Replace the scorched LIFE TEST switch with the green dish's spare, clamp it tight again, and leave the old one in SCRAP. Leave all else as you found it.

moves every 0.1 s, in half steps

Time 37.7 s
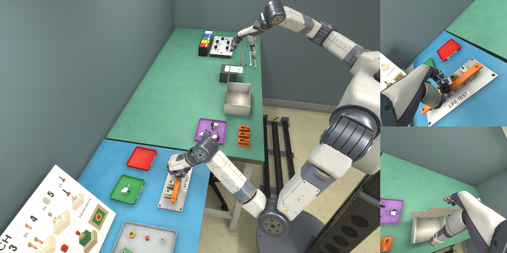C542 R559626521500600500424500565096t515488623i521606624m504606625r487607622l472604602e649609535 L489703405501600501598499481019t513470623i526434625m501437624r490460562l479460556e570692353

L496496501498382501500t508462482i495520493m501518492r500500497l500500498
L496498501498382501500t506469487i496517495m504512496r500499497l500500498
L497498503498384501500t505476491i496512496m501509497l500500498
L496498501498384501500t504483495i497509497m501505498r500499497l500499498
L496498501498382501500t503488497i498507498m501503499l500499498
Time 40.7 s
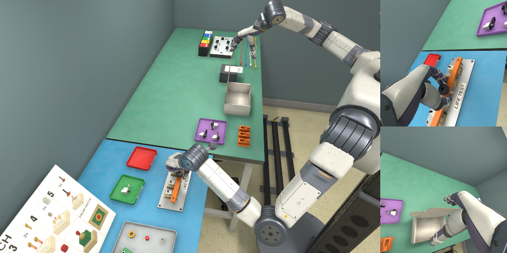C542 R559626521500600500424500565096t515488623i521606624m504606625r487607622l472604602e649609535 L489703406500600498556498417036t514479624i523428625m506428625r490459566l478461559e564686343

L492494496504584501500t501495500i500504500m500504500
L492494496504550501500m500504500
L495496497502522499500t500496500i500504500m500504500
Lt500497500i500504500m501500500
L497498499500500500500t500501500i500501500m500501500
L497498499t501484495i499506498m500508497r500500499
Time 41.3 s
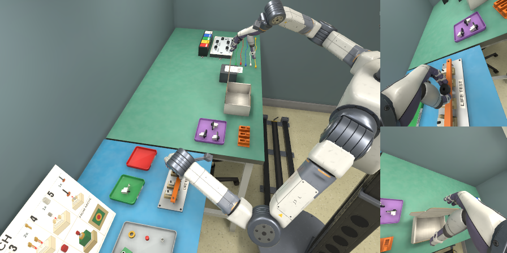C542 R559626521500600500424500565096t515488623i521606624m504606625r487607622l472604602e649609535 L489702405500600500526500403027t515474624i524433625m507431625r490459566l478461559e556680340

Lt503466487i498515495m499518493r500500497l501499498
Lt504462483i498518493m499519491
L498498501500496500500t504461482i498519493m499520491r500500497l501499497
L498498501500484500500t505459479i497520493m499522490r500500497
L498496501500462500500t505458478i496520492m499522489l500500498
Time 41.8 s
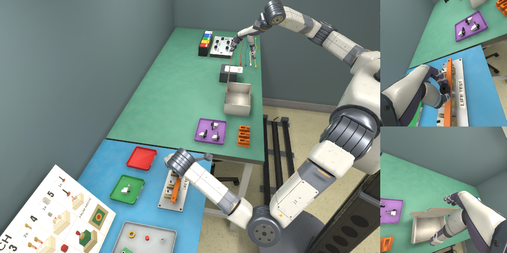C542 R559626521500600500424500565096t515488623i521606624m504606625r487607622l472604602e649609535 L489703405500600499530499405022t516471624i524435624m507433625r490459562l479460556e557681340

L498498501500426500500t504460480i496519493m499522490r500500497l500500498e543534515
L498498501501398502500t503465484i498517494m499518492l500500498
L498498501501386502500t502469487i499514495m498516493r500499497l500499498
L498498501500386500500t501474489i498512496m498513494l500499498e542542579
L498498501500386500500t500477491i498510497m499512495r500499498l500499498
